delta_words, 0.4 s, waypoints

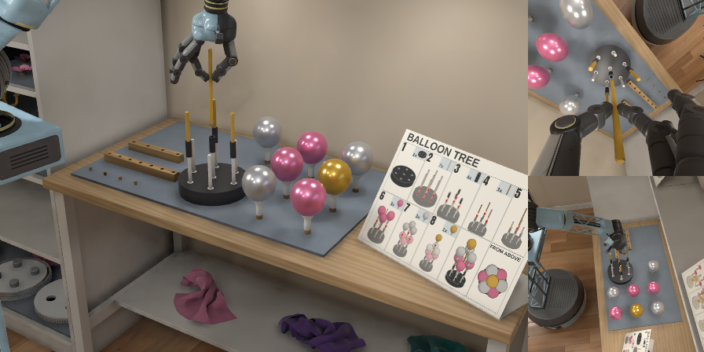R -142 557 1803, -12 98 13, -98 -10 -15, 3, tips 0 -16 175, 30 94 176, 0 10 177, -30 94 176. Camera 910, 0 43 90, 100 0 0

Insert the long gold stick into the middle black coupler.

R left 1 down 33 tipaway 0 close 3t500519491i500500501m500470484r500500500
